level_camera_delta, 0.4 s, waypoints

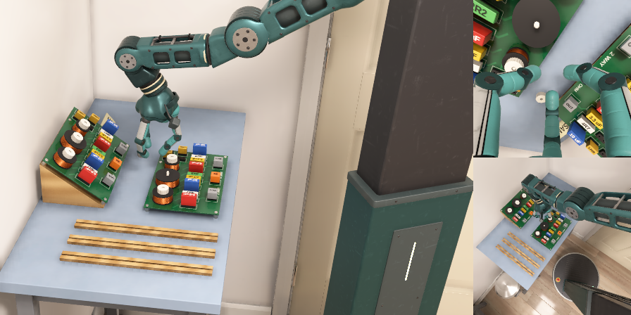R -139 868 1446, -10 99 1, -99 -10 1, 32, tips 0 -24 152, 21 12 153, -21 12 152. Base. Camera 949, 4 52 85, 100 -7 0

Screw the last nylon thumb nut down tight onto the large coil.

R489501532508410495500t500500500i500500500m500500500
